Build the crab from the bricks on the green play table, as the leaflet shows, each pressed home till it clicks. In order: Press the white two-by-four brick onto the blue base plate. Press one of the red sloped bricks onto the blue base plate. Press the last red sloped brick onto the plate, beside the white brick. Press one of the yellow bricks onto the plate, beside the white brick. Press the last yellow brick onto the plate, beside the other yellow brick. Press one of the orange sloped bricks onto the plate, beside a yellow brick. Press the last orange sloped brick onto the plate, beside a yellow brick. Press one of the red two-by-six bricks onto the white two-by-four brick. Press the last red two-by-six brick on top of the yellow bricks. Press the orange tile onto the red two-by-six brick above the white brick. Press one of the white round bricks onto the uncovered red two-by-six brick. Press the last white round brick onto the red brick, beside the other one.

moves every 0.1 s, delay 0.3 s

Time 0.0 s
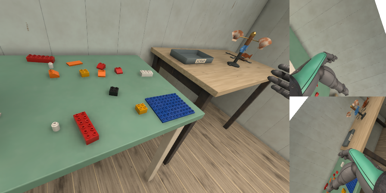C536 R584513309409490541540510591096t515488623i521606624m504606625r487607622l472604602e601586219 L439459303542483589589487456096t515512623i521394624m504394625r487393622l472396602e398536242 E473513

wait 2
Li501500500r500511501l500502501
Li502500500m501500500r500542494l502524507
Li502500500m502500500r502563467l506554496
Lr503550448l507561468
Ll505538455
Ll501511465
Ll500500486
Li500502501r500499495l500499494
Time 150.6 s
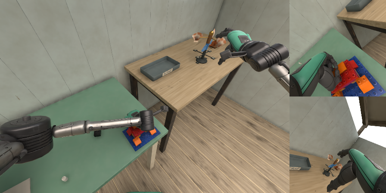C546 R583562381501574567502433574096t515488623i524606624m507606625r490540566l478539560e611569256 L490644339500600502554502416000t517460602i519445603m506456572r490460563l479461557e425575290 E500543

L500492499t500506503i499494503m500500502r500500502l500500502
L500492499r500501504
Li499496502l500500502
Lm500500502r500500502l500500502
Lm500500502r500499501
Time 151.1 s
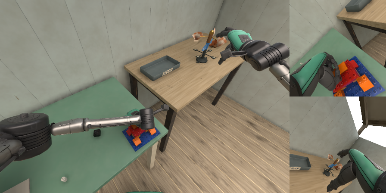C546 R583562381501574567502433574096t515488623i524606624m507606625r490540566l478539560e611569255 L490641338500600500554500416000t518462605i519444606m506456570r490460562l479460556e424574290 E500543

Lm500500502r500499501l500500502
R500499500e505493499 Lm500500502r500499501
Re509486499
Re509485499 Ll500501501
hold
hold
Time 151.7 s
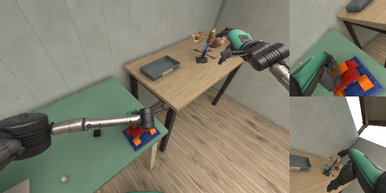C546 R582562381501574567502433574096t515488623i524606624m507606625r490540566l478539560e611568255 L489640337500600500554500416001t518465606i518441608m506456573r490460565l478460559e424574290 E500543

hold
hold
L500495500t500506501i499494500
L500490500t499511500i498489500
L500482500i499491500
L500478500
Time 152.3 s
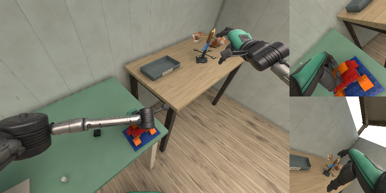C546 R583562381501574567502433574096t515488623i524606624m507606625r490540566l478539560e613564255 L490640337500600500554500416001t518465606i518441608m506457574r490460566l478461560e424574290 E500543

L500480500
L500486500
L499493500
hold
hold
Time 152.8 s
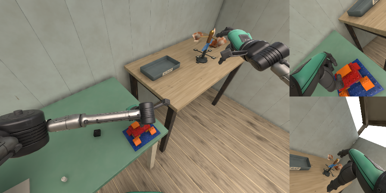C546 R583562381501574567502433574096t515488623i524606624m507606625r490540566l478539560e613564255 L490632338500600500554500416017t517476606i517431608m506456574r490460566l478461560e422571291 E500543

hold
Lt500501501i500498502m500500501
Lt501506509i500491511m499499512
Lt501518517i501478517m498491532
Lt500529515i503470513m499462546
Lt500528507i505478505m501441536
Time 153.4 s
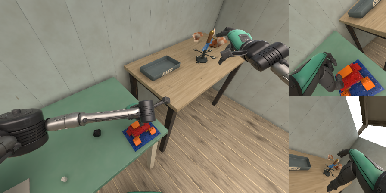C546 R583562381501574567502433574096t515488623i524606624m507606625r490540566l478539560e613564255 L489630338500600500554500416018t517476607i517430609m506457575r490460566l478461560e422571291 E500543

Lt498518501i506490500m502455517
Lt498508499i504495499m502473502
Lt498503499m500489499
hold
L497500500t500494501i500506501m500508500
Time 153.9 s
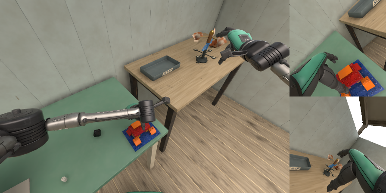C546 R583562381501574567502433574096t515488623i524606624m507606625r490540566l478539560e613564255 L489630338500600500554500416096t516511624i523397625m506402626r490460566l478461560e422571291 E500543

L492500500500501500500t500488501i500512500m500513500
L481500501500504500500t500484501i500510500m500512500
L469500502500506500500t500487500i500506498m500512500e468489492
L457500503500508500500t500488500i500507499m500512500e458485487
L449500504500509500500t500486500i500512500m500512500e452483480
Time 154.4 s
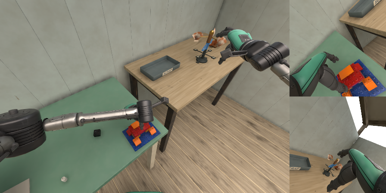C546 R582562381501574567502433574096t515488623i524606624m507606625r490540566l478539560e613564255 L487631338500600500553500415082t515503624i523406627m506405625r490460566l478461560e420571291 E500543

R500500499 L444501504500510500500t500494500i500513500m500511500e451482474
L443501504500510500500t500496500i500507500m500505500e453479471
L443501503500510500500t500498500i500505500m500504500
L443500504500510500500t500497500i500503500
L443500504500511500500t500501500i501500500m500501500
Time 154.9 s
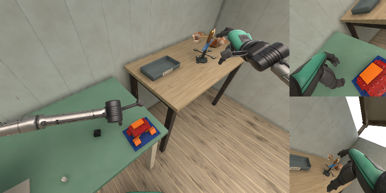C546 R583562381501574567502433574096t515488623i524606624m507606625r490540566l478539560e613564255 L463631340500600500539501408049t515486624i523421625m506422625r490460566l478461560e400564283 E500543

L443500504500511499500t500492499i500504500m500504499r500500499l501500499
L443501504500510499500t500498500i500501500m501500500r500500501l501500500
L443501504500510500500t500494500i500503500m500503500r499500500l500500499
L443501504500510500500t500502500i500499500m500498500r500500501l500499500
L443500505500510500500m500499500
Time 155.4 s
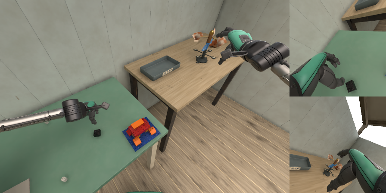C546 R583562381501574567502433574096t515488623i524606624m507606625r490540566l478539560e613564255 L433631343500600500521500402040t515481624i524425625m506426625r490460565l479461560e380553266 E500543

L443500505500511500500
L443501504499511500500
L444501504500510500500l500501500
L445500504500510500500
L446501504500510500500
